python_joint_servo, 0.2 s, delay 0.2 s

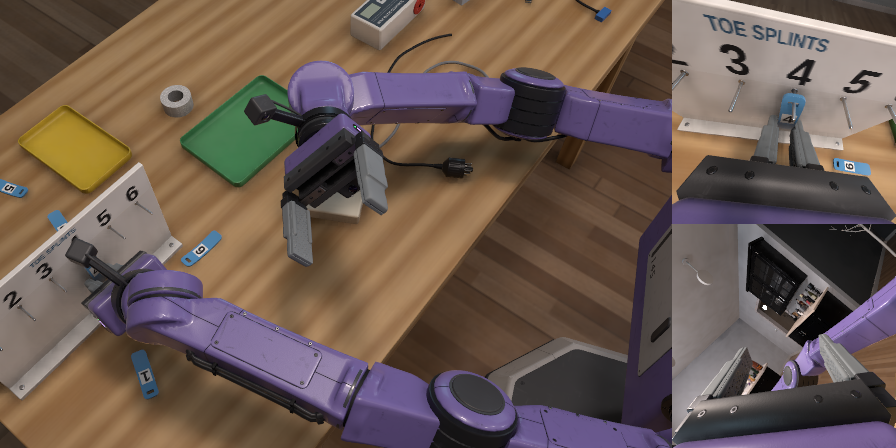R joints 91 -2 123 46 135 81 -49, 526 166 1098, -39 91 17, 62 40 -67, 94. L joints 106 13 55 24 127 51 -34, 835 213 878, 72 -28 -64, -36 -93 0, 20. Torso joints 506. Base. Camera 412 506 1669, 17 -51 -85, -95 -31 0
right.servo_j([1.582, -0.027, 2.144, 0.799, 2.358, 1.409, -0.849])
right.gripper.move(0.094)
left.servo_j([1.845, 0.225, 0.961, 0.419, 2.218, 0.887, -0.600])
left.gripper.move(0.020)
torso.move(0.506)
base.move(0.000, 0.000, 0.000)

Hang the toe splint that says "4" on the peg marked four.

right.servo_j([1.582, -0.028, 2.144, 0.798, 2.358, 1.409, -0.849])
left.servo_j([1.851, 0.232, 0.958, 0.434, 2.215, 0.884, -0.592])
left.gripper.move(0.044)
